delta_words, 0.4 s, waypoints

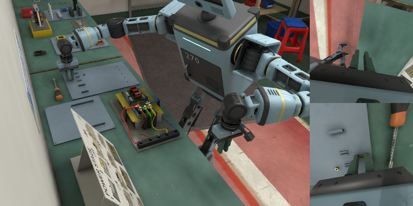R -471 895 1379, 0 100 1, -88 0 -48, 18. L 285 767 721, -1 100 0, -91 -1 -41, 15. Base. Camera 911, 2 61 79, 100 -3 0

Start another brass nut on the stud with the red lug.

R right 0 tipaway 0 close 18 L right 0 tipaway 0 B500500500
